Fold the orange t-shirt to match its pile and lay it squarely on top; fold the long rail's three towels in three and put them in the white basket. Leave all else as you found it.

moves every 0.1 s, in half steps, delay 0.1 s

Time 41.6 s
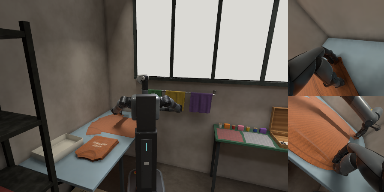C515 R500718750499600501403499526000t516543621i524557624m506560625r487553621e601662701 L407719808500600500568500427064t516494624i527413625m506413625r484413621e413668699

L500502500
L500506500
L500508500
L500508500
L500508500
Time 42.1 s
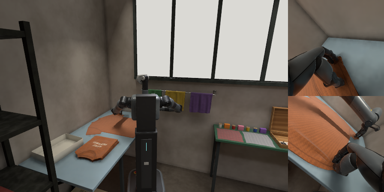C515 R500718750499600501403499526000t516543621i524557624m506560625r487553621e601662701 L407720808500600500568500427064t516494624i527413625m506413625r484413621e414668699

L500508500
L500510500
hold
Rt506529484
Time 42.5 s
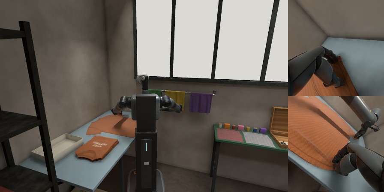C515 R500718750499600501403499526000t516543621i524557624m506561625r487553621e601662701 L407720808500600500568500427064t516494624i527413625m506413624r484413621e414668699

Lt501499500
L500510500t501497500i500501500m500501500r500504500
Lt501489500i500506500m500503500r500505500
Lt501481499i499510500m500505500
Lt501479498i499512499m500507499r500504500
Lt501481497i499511499m500508499r500506500
Lt501490499m500508500r501508500
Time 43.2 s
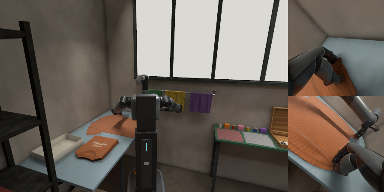C515 R500718750499600501403499526000t516544621i524557624m506561625r487553621e601662701 L407720808500600500568500427044t517480623i526422625m506418624r484418621e414668699

Lt501497500
Lt500506501i500498500m500500501r500501500
Lt500512502i501494501m500496501r500496500
Lt500514501i501492501m500495501r499494500
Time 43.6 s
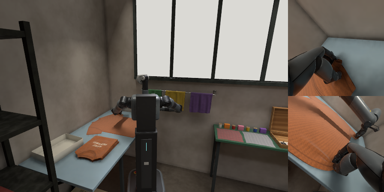C515 R500718750499600501403499526000t516544621i524557624m506561625r487553621e601662701 L407720808500600501568501427030t517473622i526428624m506425624r485425621e414668699

Lt500513501i501493501m500495501
Lt500511500i501495500m500496500
Lt500508500i500496500
Lm500497500
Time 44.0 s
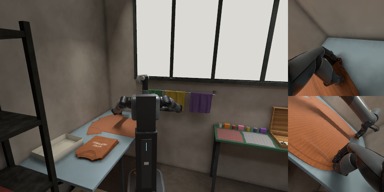C515 R500718750499600501403499526000t516544621i524557624m506561625r487553621e601662701 L407720808500600500568500427050t517486623i527420625m506420624r484420621e414668699

Lt500496500i500501500m500500501r500505500
Lt500486499i500506500m500503500
Lt501478498i499511499m500505500
Lt501479497i499511499m500506499
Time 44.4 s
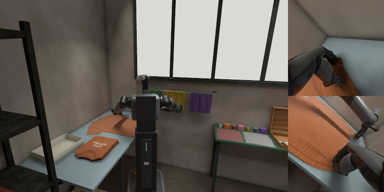C515 R500718750499600501403499526000t516544621i524557624m506561625r487553621e601662701 L407720808500600500568500427050t517486623i527420625m506420624r485423621e414668699

Lt501483497i499510499m500507499r500504500
Lt501492498m500506499r501506500
Lt500498500m500505500r501507500
L500510500t500503501r501506500
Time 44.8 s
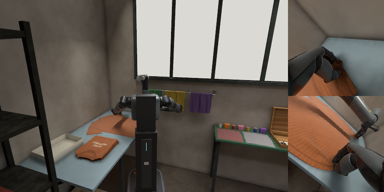C515 R500718750499600501403499526000t516544621i524557624m506561625r487553621e601662701 L407720808500600501568501427018t518464620i525432624m506427623r485427621e414668699

Lt499505502m500502501r500505500
L501510497t499506502i500499501
hold
Lt500506502i500498501m500499501r500498500
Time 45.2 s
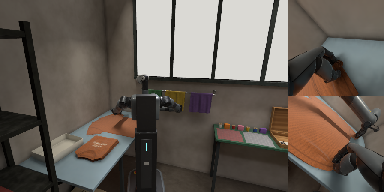C515 R500718750499600501403499526000t516544621i524557624m506561625r487553621e601662701 L407720808500600501568501427019t517467622i525433624m506430624r486434621e414668699

Lt500507502m500501501r500497500
Lt500508502
Lt500503501m500500501r500501499
Lt500495499i500503500m500501500r500505499
Lt501487497i499507499m500503499
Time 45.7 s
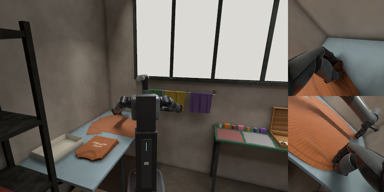C515 R500718750499600501403499526000t516544621i524557624m506561625r487553621e601662701 L407720808500600501568501427024t517472623i525432624m506431625r486432621e414668699

L499512498t501483495i499509498m500505498
L500510500t501485496i499509498m500505499r500502500
Lt501490497m500504499r500502500
Li500505499m500503500r500503500
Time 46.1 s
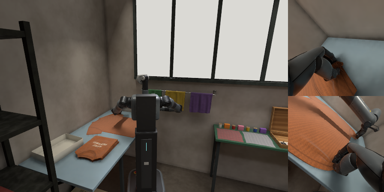C515 R500718750499600501403499526000t516544621i524557624m506561625r487553621e601662701 L407721808500600500568500427003t518458620i525440623m506436623r486436620e414668699

Lt501493498i500505499m500503500
L499510498i500506499m500503500r500503500
Lt501492497
Li499507498m500503500r500502500
Lt501491497r500502500
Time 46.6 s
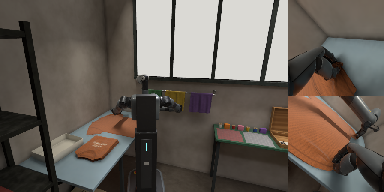C515 R500718750499600501403499526000t516544621i524557624m506561625r487553621e601662701 L407720808500600501568501427001t518457620i525440623m506439623r486440621e414668699

Li499508498
Lm500503499r500502500
Lt501490496
Lt501489496i499509497m500503499r500502500
Lm500503499
hold
Lm500503499
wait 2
R500500500 L499504496499500498500
R499496498503500497500 L497494493501500497500m500503499
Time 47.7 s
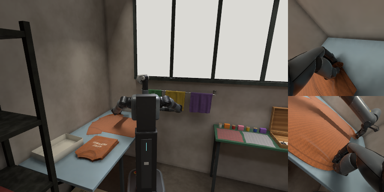C515 R500718750499600501403499526000t516544621i524557624m506561625r487553621e601662701 L407720808500600501568501427000t518457621i525441624m506441623r487443621e414669699

R499490496505500496500 L496482491504500499500r500501500
R497484493506498498500 L496470489506498498500
R496480491507498497500 L494464485506498498500
R496480491507500495500 L494462483506498498500
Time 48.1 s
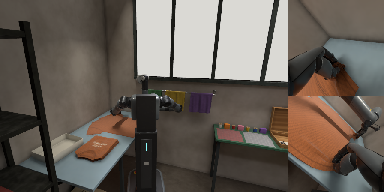C515 R500716749501600505403500525000t516544621i524557624m506560625r487553621e601662701 L406716806502600504569502427000t518457621i525441624m506441623r487444621e411670696

R496482491509500495500 L491464482507498497500
R496482491509500496500 L491464482509498496500
R496482489509500496500 L492464479507498495500
R496482489509500496500 L492464479507498495500m500503499
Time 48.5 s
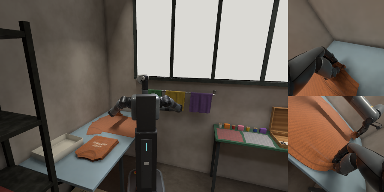C515 R499712748505599511403502525000t516544621i524557624m506560624r487553621e602662701 L404708802504599510570505429000t518457621i525441624m506441623r487444621e406670691

R495482487509500496500i498478490 L491464478507498497500
R495484487509500496500 L491468476507498497500i499510497
R495484487509500496500 L490468474509498496500t501489496
R494486485509498496500t506529484m500487495 L487470473509498496500e476498466
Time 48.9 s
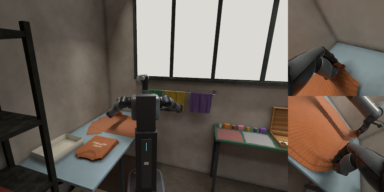C515 R498708745507598519403502526000t516544621i524557624m506559624r487553621e602662700 L402700797506598517571507430000t517457621i525441624m506441623r487444621e402671685

R494486483509498496500r500499500 L489472470507498497500t501488495m500503499
R494486483509500496500 L489472470507498497500m500504499r500501500
R494488483509500496500t506530483i498477489 L488476468507498495500
R495488482511500496500m500487493r500499500 L485478467509498495500
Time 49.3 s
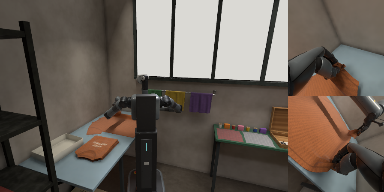C515 R497704742510596526403503525000t516545621i524557625m506559625r487552621e601663700 L400693791508597523572510432000t517457621i525441624m506441624r487445621e397671677

R493488481511500496500 L485480467509498496500t502487495i499511496
R493490481509500496500 L485480465507498497500
R492492479509500496500 L486482465509498496500
R492492479511500496500 L486486465509498496500
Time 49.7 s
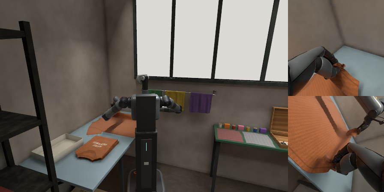C515 R495702738512593533403504526000t516545621i524557625m506559625r487551621e600664700 L396689783511595530574512434000t517457621i525441624m506442624r487445621e394673668

R492494479511500496500 L484488463509498495500
R492494479511500496500 L483490461509498495500r500501500
R493496481509500496500 L486492463507498497500e494502455
R494498483507500497500 L488494468507498497500e493500460
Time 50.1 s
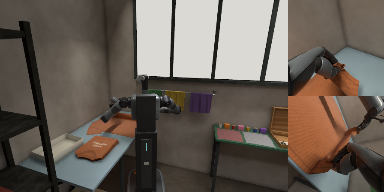C515 R494701734515590541404505526000t516545621i524557625m506559625r487551621e598667699 L393686775514592537575515436000t517457621i525441624m506442624r487446621e392674657

R495498487506500498500 L491498476505498496500
R498498490506500498500 L493498481504498499500
L496498491
R499500498 L499500496
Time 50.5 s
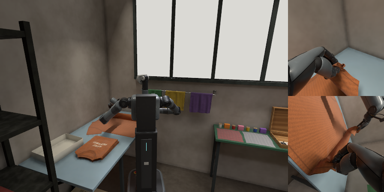C515 R493700731517588545404505526000t516545621i524557625m506559625r487551621e596669699 L391685770514590541577516438000t517457621i525441624m506442624r487446621e392674650

hold
hold
Rm500487494
L500500500
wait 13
R500500504 L500500504 B498500500
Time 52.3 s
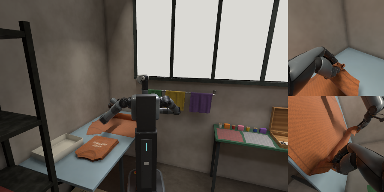C515 R493700731517588545404505526000t516545621i524557625m506559625r487551621e596669699 L391685770514590541577516438000t517457621i525441624m506442624r487446621e392675650

R500500511 L500500511 B495500500
R500500511 L501498513 B493500500
R501500508 L499498509 B494500499
R502500506 L500498506
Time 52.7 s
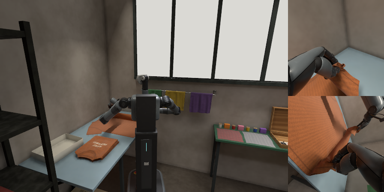C515 R492700731517588545404505526000t516545621i524557625m506559625r487551621e596669698 L391685770514590541577516438000t517457621i525441624m506442624r487446621e392674650

L502500506 B499500499
R500502506 L500502506 B499500500
R498500505 B498500500
R497498503 L499498503 B497500500
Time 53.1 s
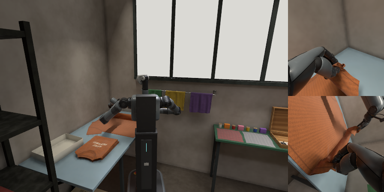C515 R493700732517588545404505526000t516545621i524557625m506559625r487551621e596668697 L391685771514590541577516438000t517457621i525441624m506442624r487446621e392675650

R500498504 L500498504 B496500500
R501500508 L499500509 B495500500
R501500513 L501500513 B494500500
R501500513 L501498513 B494500500
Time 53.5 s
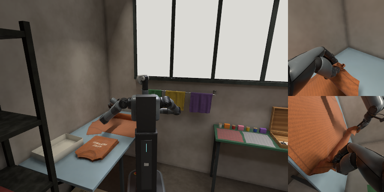C515 R493700731517588545404505526000t516545621i524557625m506559625r487551621e596668696 L391685771514590541577516438000t517457621i525441624m506442624r487446621e392674650

R499500513 L499498513 B493500500
R499500515 L499500515 B492500500
R499500515 L499500515 B492500500
R500500517 L499500515 B492500500
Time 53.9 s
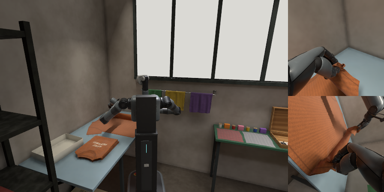C515 R493700732517588545404505526000t516545621i524557625m506559625r487551621e596667694 L391685771515590541577516438000t517457621i525441624m506442624r487446621e393674650

R499500520 L499500520 B491500500
R499498520 L499498520 B490500499
R501498519 L502498521 B490500499
R501500519 L502498521 B490500499
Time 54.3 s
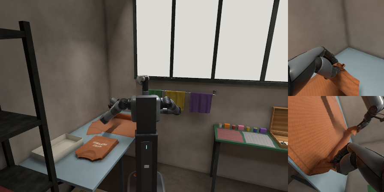C515 R492700732517588545404505526000t516545621i524557625m506559625r487551621e595666691 L391685771515590541577516438000t517457621i525441624m506442624r487446621e393674650

R500500522 L499500520 B489500500
R498500522 L496500519 B489500500
R497500520 L497498520 B490500500
R499500520 L497498520 B490500500
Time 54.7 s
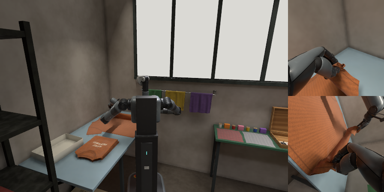C515 R493700732517588545404505526000t516545621i524557625m506559625r487551621e595665688 L391685771515590541576516438000t517457621i525441624m506442624r487446621e394674649

R500500522 L500500522 B489500500
R500500522 L502500521e500492517 B489500500
R500498517 L500498517 B490500500
R500498517 L498498518 B491500500
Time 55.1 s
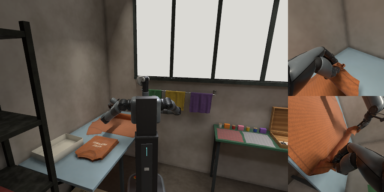C515 R493700732517588545404505526000t516545621i524557625m506559625r487551621e594664684 L391685771515590541576516438000t517457621i525441624m506442624r487446621e395672649

R500500517 L498500518 B491500500
R498502518 L498500518 B492500500
R499500515 L499500515 B492500500
R499498515e500490506 L501498515 B493500500
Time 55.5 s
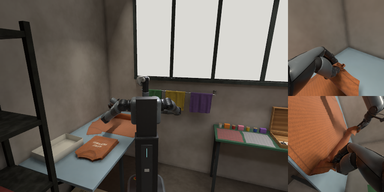C515 R493700732517588545404505526000t516545621i524557625m506559625r487551621e594664682 L391685771515590540576516438000t517457621i525441624m506442624r487446621e396672649

R501498513e500490506 L500500511 B494500500
R501500513 L500498511 B494500500
R500502511 L500500511 B495500500
R500500506 L499500509 B496500500
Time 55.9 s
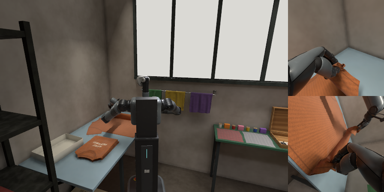C515 R493700732517588545404505526000t516545621i524557625m506559625r487551621e593662680 L391685771515590541576516437000t517457621i525441624m506442624r487446621e397671649

R500500506 L500500506 B497500501
R500500504 L499498503 B498500501
L498498501 B499500501
R501500502 L499500503
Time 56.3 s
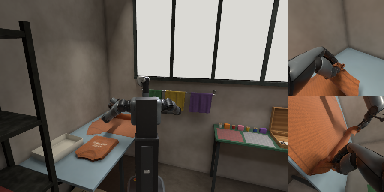C515 R493700732517588545404505526000t516545621i524557625m506559625r487551621e593662679 L391685771515590541576516437000t517457621i525441624m506442624r487446621e398671648

L501500502
hold
hold
hold
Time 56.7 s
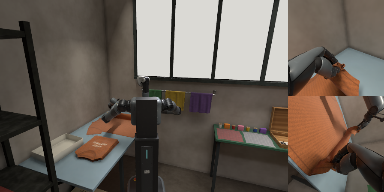C515 R493700732517588545404505526000t516545621i524557625m506559625r487551621e593662679 L391685771514590541577516438000t517457621i525441624m506442624r487446621e398671649

hold
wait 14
R499498496502500499500t505525487i498480491m500488495 L497496493502500499500
R498496490504500499500t504522489i499482492m500489495 L494494485504500499500
R496496484506500498500t504519491i499483493m500490495 L491492478506498498500
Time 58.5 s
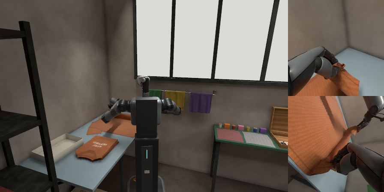C515 R492700732517587546404505526000t516545621i524557625m506559625r487551621e593662679 L390685770515590541577516438000t517457621i525441624m506442624r487446621e398671648

R495496482508500499500t503518492i499484494m500491496 L491492471506498498500
R495498481508500499500t503516493i499485494 L488492468507498495500
R494500479509500496500t503516493 L487494466509498495500
R492500479511500496500t503515494i499486495r500499500 L486498463509498496500
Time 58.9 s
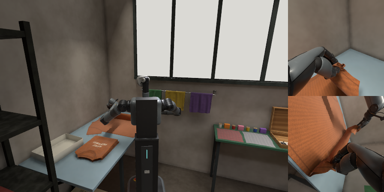C515 R491699728518584551404505527000t516544621i524557625m506559625r487551621e593664678 L388683764516587546578517440000t517457621i525441624m506442624r487446621e396673641

R492502479509500496500i499487495 L486504463509498496500
R495504481509500496500t503515494m500492497 L486510465507498495500
R495506481509498496500 L487514466507498495500
R493510481509498496500 L486516469509498496500
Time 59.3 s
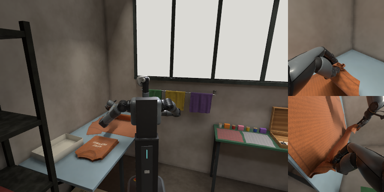C515 R490700723520579558404505527000t516544622i524557625m506559626r487550621e591667676 L385685755519583553580519443000t517457621i525441624m506442624r487446621e396676629

R494510483509500496500 L486520469507498497500
R494510483509500496500 L488522468507500495500
R494510483509500496500 L486522469509498495500e505508457
R494512485509500496500 L489524470509498495500e508508460
